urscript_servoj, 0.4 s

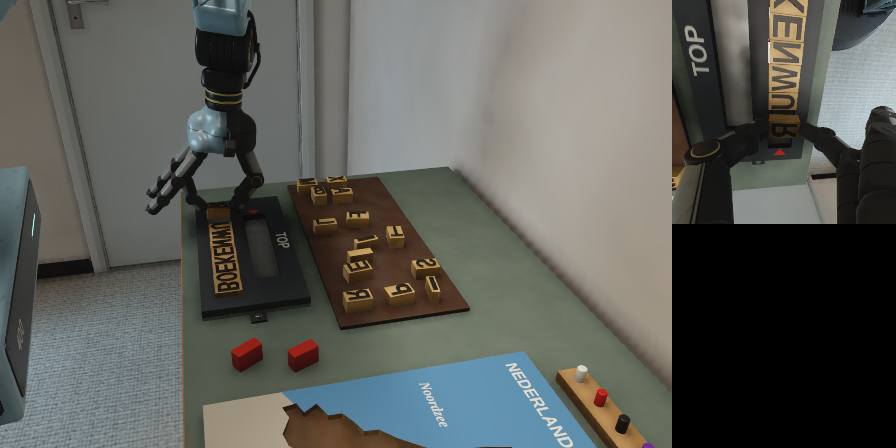R joints -21 41 30 117 -23 33 -107, 431 415 55, -13 2 -99, -98 13 13, 36, tips 0 -31 176, 30 110 169, 0 29 178, -30 111 168. Torso joints 494. Camera 285 -516 536, 32 81 -50, 93 -37 1
servoj([-0.3707, 0.7072, 0.5153, 2.0384, -0.4013, 0.5834, -1.8680])
rq_move(195)
set_thumb([0.000, -0.031, 0.176])
set_index([0.030, 0.110, 0.169])
set_middle([0.000, 0.029, 0.178])
set_ring([-0.030, 0.111, 0.168])
set_torso([0.494])

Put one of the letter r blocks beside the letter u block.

servoj([-0.3958, 0.7291, 0.4902, 2.0332, -0.4192, 0.5717, -1.8455])
rq_move(219)
set_thumb([0.000, -0.027, 0.175])
set_index([0.030, 0.115, 0.165])
set_middle([0.000, 0.023, 0.176])
set_ring([-0.030, 0.114, 0.165])
